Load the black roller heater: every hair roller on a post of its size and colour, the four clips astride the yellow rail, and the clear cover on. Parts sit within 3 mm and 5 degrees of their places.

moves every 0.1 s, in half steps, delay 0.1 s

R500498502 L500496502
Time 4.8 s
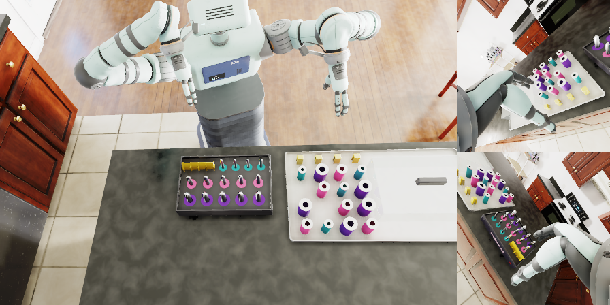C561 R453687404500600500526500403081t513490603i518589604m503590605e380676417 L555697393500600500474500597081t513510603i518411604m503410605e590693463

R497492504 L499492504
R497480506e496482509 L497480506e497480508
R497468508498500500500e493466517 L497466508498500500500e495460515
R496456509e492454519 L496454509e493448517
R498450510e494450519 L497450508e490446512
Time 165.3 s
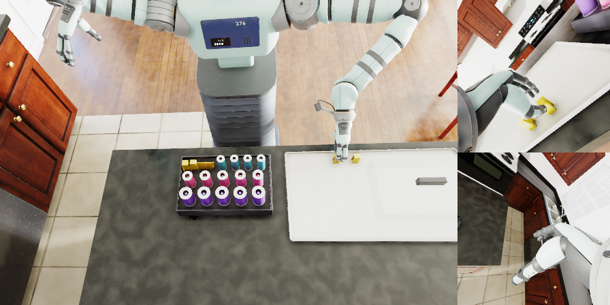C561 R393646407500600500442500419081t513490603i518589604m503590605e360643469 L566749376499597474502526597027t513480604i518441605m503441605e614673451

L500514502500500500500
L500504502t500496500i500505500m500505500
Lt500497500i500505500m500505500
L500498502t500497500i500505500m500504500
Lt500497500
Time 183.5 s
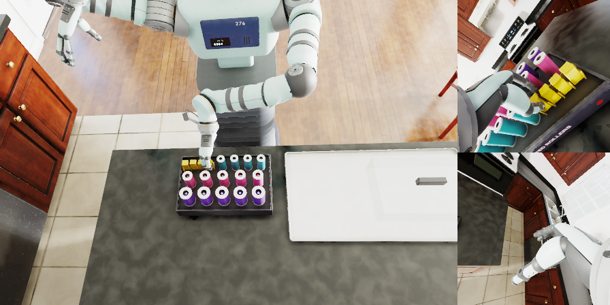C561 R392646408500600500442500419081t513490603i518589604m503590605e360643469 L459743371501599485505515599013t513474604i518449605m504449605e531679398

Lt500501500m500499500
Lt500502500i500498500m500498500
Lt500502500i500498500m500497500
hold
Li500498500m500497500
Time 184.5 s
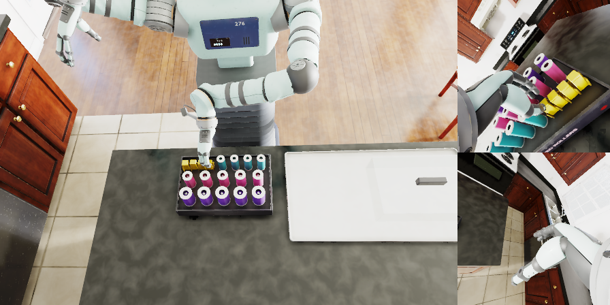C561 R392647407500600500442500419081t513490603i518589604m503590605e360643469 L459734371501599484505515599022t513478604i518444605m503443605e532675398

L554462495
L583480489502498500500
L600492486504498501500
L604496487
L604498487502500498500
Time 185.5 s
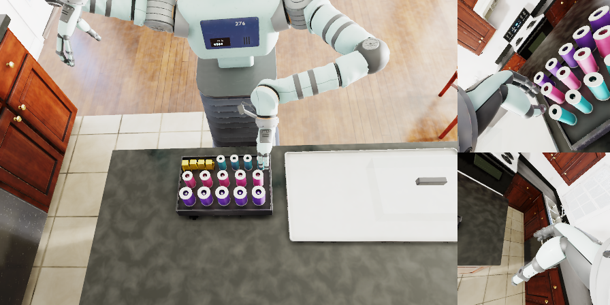C561 R392646408500600500442500419081t513490603i518589604m503590605e359643469 L507728363500599488504512599026t513480604i518441605m503441605e577670407

L604498487
L604498487502500500500e567494558
L604498487504500501500e559492560
L602496486e547492557
L602496486502498498500
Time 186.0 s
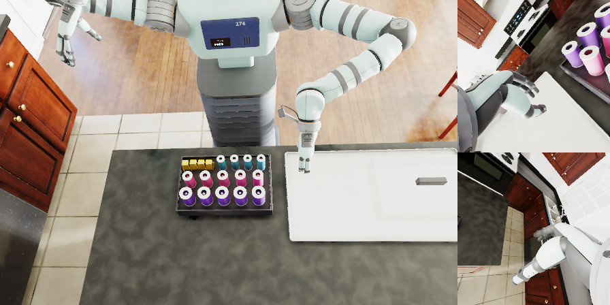C561 R393646408500600500442500419081t513490603i518589604m503590605e360643469 L536728359500600492504508600026t513480604i518441605m503441605e597669423

L601498488
L602498486502500500500
L602496486504500501500
L602496486
L602498486502498498500
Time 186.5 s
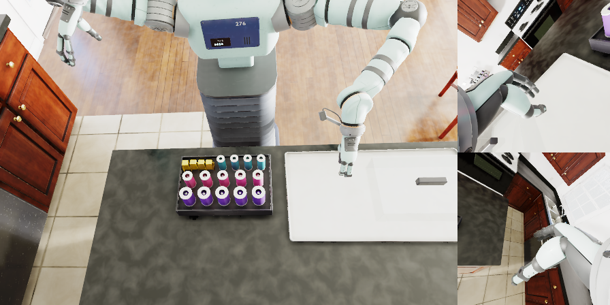C561 R393646408500600500442500419081t513490603i518589604m503590605e360643469 L564728354500600494504506600026t513480604i518441605m503441605e607667438

L601498488
L601496488502500500500
L602496486502500500500
L600498486502500498500
L600498486502500498500
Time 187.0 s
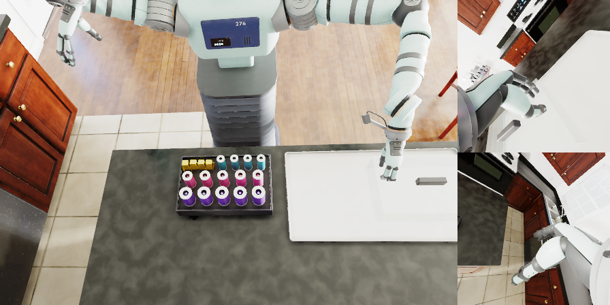C561 R393646408500600500442500419081t513490603i518589604m503590605e360643469 L593728350499600497503503600026t513480604i518441605m503441605e611668444

L601498488502500498500
L601498488502500498500e495516481
L595498487502500498500e490518472
L579502491e490522472
L558504493500500498500
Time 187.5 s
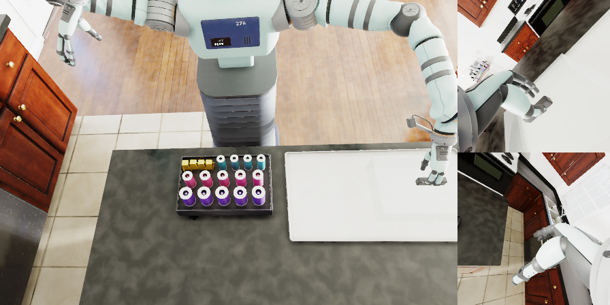C561 R393646408500600500442500419081t513490603i518589604m503590605e359643469 L621728346499600500503500600026t513480604i518441605m503441605e610672441

L531502497
hold
hold
hold
hold
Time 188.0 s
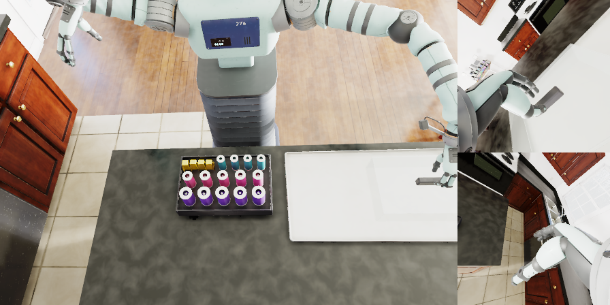C561 R393646407500600500442500419081t513490603i518589604m503590605e359643469 L627729345500600500503500600026t513480604i518441605m503441605e609675437

hold
L496498501
hold
hold
hold
L498508502
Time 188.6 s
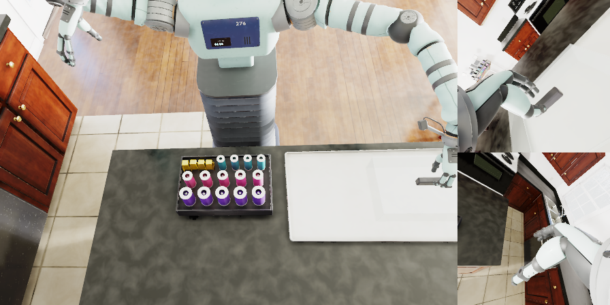C561 R393646407500600500442500419081t513490603i518589604m503590605e360643469 L626730345500600500503500600026t513480604i518441605m503441605e609675437

L496520501
L498526502502500500500
L500526502t500498500i500501500m500503500
L498516502t500496500i500504500m500505500
L497508504t500496500m500505500
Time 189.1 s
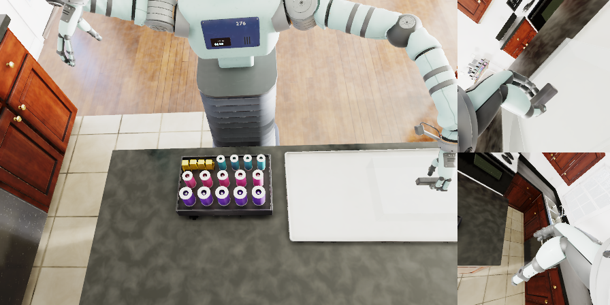C561 R393646407500600500442500419081t513490603i518589604m503590605e360643469 L626736344500600501503499600024t513479604i518441605m503443605e608678436

Lt500496500i500504500m500505500
Lt500497500i500504500m500501499
Lt500497500m500500499
Lt500501500
Lt500497499i499502499m500503499
Lt501491497i499505498m500505499
Lt501487496i499507498m500506499
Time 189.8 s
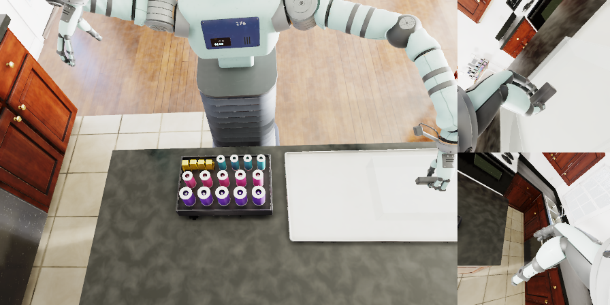C561 R393646407500600500442500419081t513490603i518589604m503590605e359643469 L626737345500600501503499600015t513474604i518447605m503447605e608678436

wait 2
L500484502i500507498
L498470502
L496454501m500505498
L495444505
R495498505500500500500 L491440505
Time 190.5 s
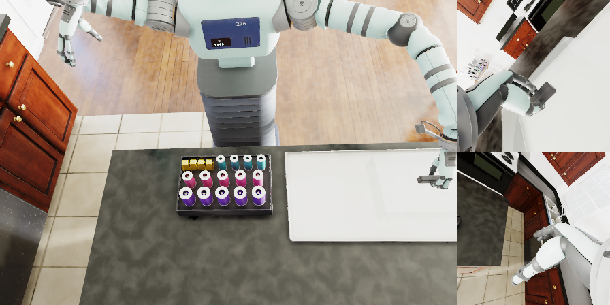C561 R393646407500600500442500419081t513490603i518589604m503590605e360643469 L626732344500600501503499600014t513474604i518447605m503447605e608676437

L483444503
L477448504
L473450506498500500500
L467456505
L463460506e499476508
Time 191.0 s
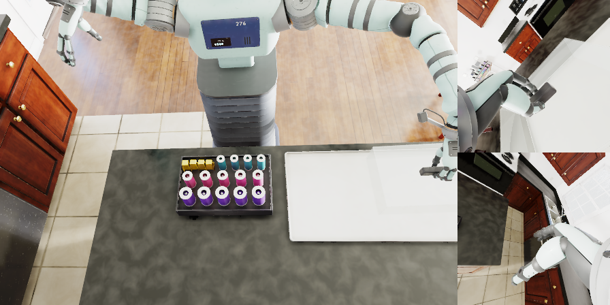C561 R393646407500600500442500419081t513490603i518589604m503590605e360643469 L621719345500600500503500600014t513474604i518447605m503448605e609670440

L459462505
L457466505
L452470506500500502500
L448472506
L446474507498500502500
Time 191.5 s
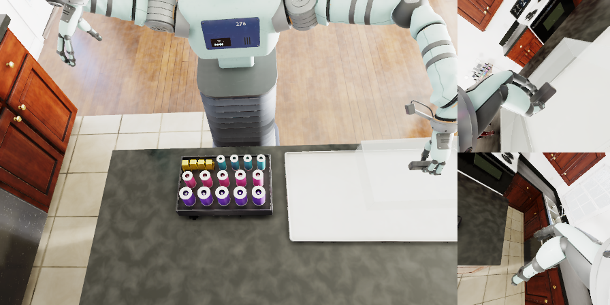C561 R393646407500600500442500419081t513490603i518589604m503590605e360643469 L610711346500600500503500600014t513474604i518447605m503448605e609665443

L444476507
L440478506
L436480508
L432482507
L430484507
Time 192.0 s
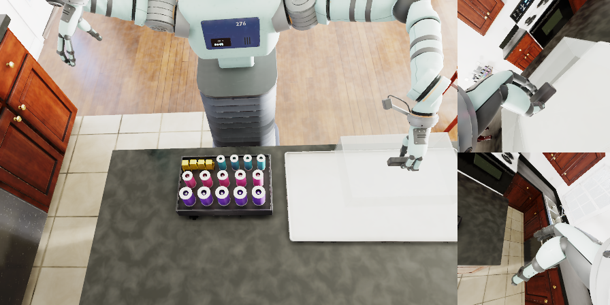C561 R393646407500600500442500419081t513490603i518589604m503590605e360643469 L594706347499600499503501600014t513474604i518447605m503448605e609662444

L426486508498500502500t500488497m501506498
L421488509e490488486
L419490509e487488480
L416490508500500502500e486494475
L409492509e481490470
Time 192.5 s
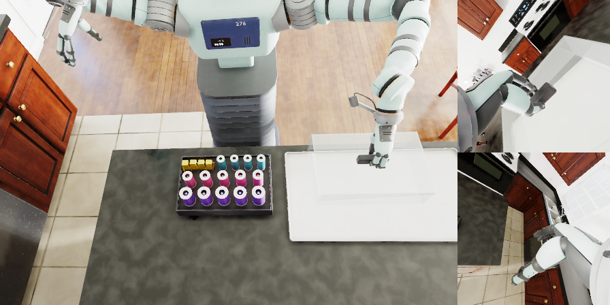C561 R393646407500600500442500419081t513490603i518589604m503590605e360643469 L573704349499600497502503600014t513474604i518448605m504448606e607660440

L401494510498502502500
L397494509
L395496509500500502500
L395496511
L395494511498500502500
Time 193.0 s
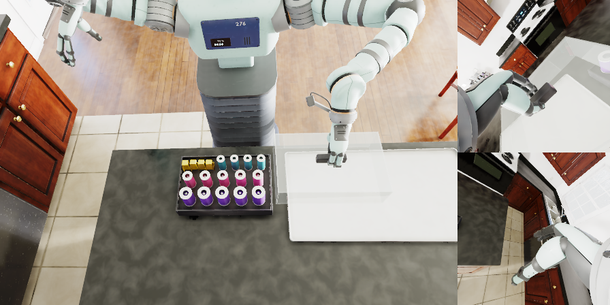C561 R393646407500600500442500419081t513490603i518589604m503590605e360643469 L546704351497600497503504600013t513474604i518448605m504448606e599658430

L395494511
L397496511498500502500
L397494509497500504500
L395494509
L397496511e422484457
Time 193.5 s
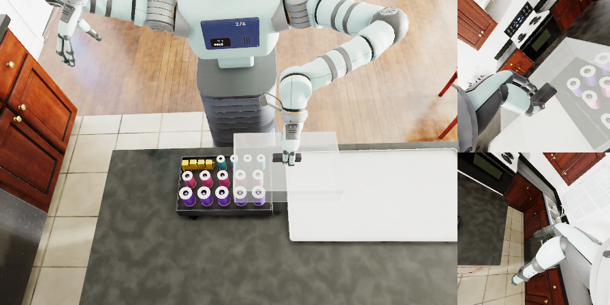C561 R392646407500600500442500419081t513490603i518589604m503590605e360643469 L516704353496600495502505600013t513474604i518448605m504448606e584655416

L397496511498502502500e417484462
L401494510
L409496509498500502500
L419494509
L432494509
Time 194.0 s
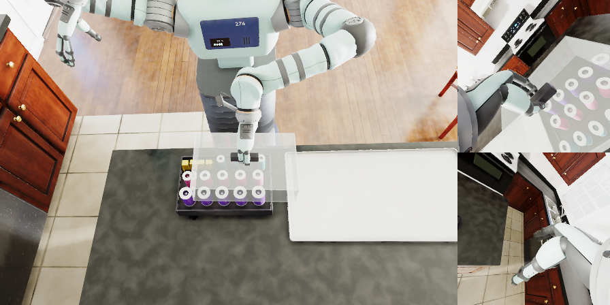C561 R392647407500600500442500419081t513490603i518589604m503590605e360643469 L488704355495600494503506600014t513474604i518448605m504448606e561652406

L446494507
L458496507
L471494505
L483494503
L493494503
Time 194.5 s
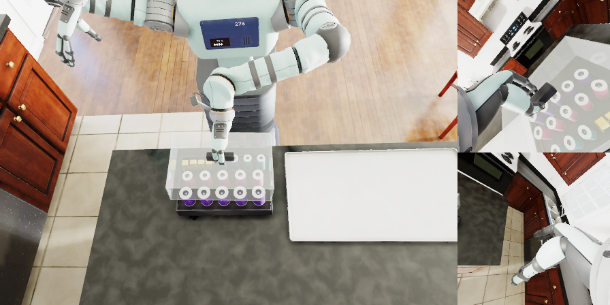C561 R392647407500600500442500419081t513490603i518589604m503590605e360643469 L473704356495600494503506600013t513474604i518448605m504448606e547651403

hold
hold
Lm500507497
hold
L503494505
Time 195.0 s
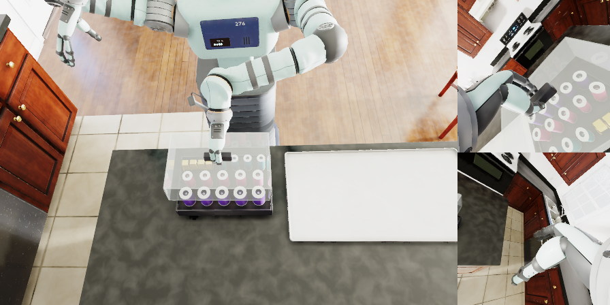C561 R392647407500600500442500419081t513490603i518589604m503590605e360643469 L471704356495600494503507600013t513474604i518448605m504448606e546651403

L505494505
hold
hold
L504496503
hold
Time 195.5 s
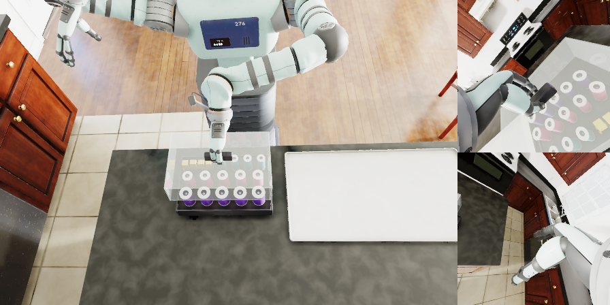C561 R392647407500600500442500419081t513490603i518589604m503590605e360643469 L472704357495600494503507600013t513474604i518448605m504448605e547651403

L504496503
L504500503498502500500
L502510500
L500522500498502498500
L500532500i500505499
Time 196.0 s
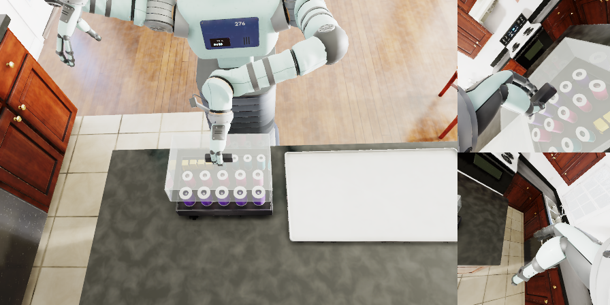C561 R392647407500600500442500419081t513490603i518589604m503590605e360643469 L472707356496600493504507600013t513474604i518448605m504448605e547652403

L498538500
L498540500
L500538502
L501532504
L501524504
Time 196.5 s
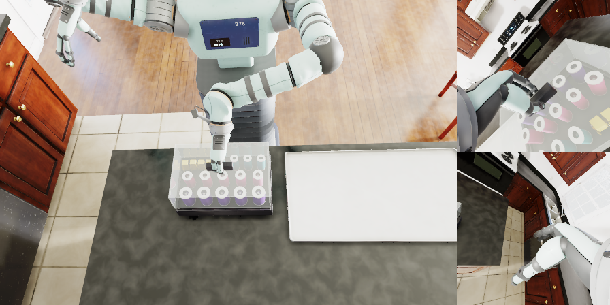C561 R392647407500600500442500419081t513490603i518589604m503590605e360643469 L471719356496600493504507600013t513474604i518447605m504448605e545659401

L503516505
L507508509
L510502514
L512498514
L510496514
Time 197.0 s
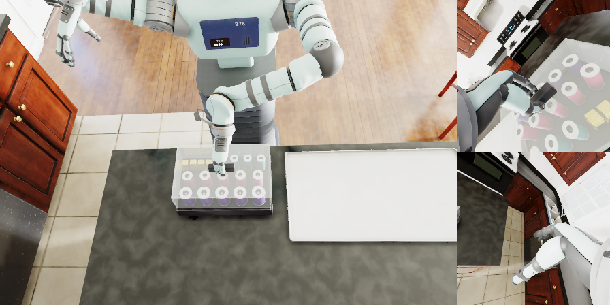C561 R392647407500600500442500419081t513490603i518589604m503590605e360643469 L472724357496600493504508600013t513474604i518447605m504448605e546662400

L506498511502500500500
L503500505504500499500
L500504498505500497500
L498506498507500495500
L498506498507500495500
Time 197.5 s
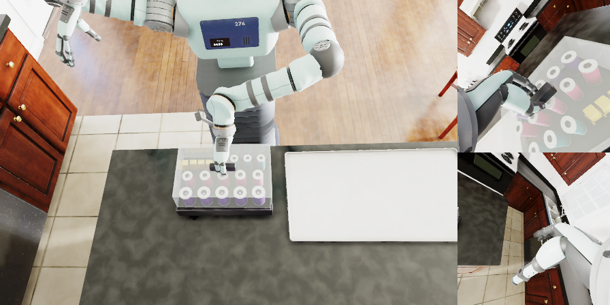C561 R392647407500600500442500419081t513490603i518589604m503590605e360643469 L472725358498600496505504600013t513474604i518447605m504448606e546662400

L499504496505500497500
L499502494502500498500
L499500496
L500498500
L500498502
